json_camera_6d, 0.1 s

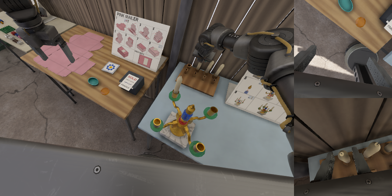R 364 -257 779, 36 -3 93, 83 47 -31, 39. L -366 -164 487, 0 54 84, 99 10 -7, 110. Base. Camera 634, 0 -54 -84
{"right": {"position": [0.364, -0.257, 0.779], "rotation": [0.426, -0.883, -0.194, 0.828, 0.468, -0.310], "gripper": 0.039}, "left": {"position": [-0.366, -0.164, 0.487], "rotation": [0.123, -0.833, 0.540, 0.992, 0.103, -0.067], "gripper": 0.110}, "base": [0.000, 0.000, 0.000]}

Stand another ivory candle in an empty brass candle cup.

{"right": {"position": [0.363, -0.239, 0.807], "rotation": [0.426, -0.883, -0.196, 0.828, 0.468, -0.308], "gripper": 0.039}, "left": {"position": [-0.366, -0.164, 0.486], "rotation": [0.123, -0.833, 0.540, 0.992, 0.103, -0.067], "gripper": 0.110}, "base": [0.000, 0.000, 0.000]}
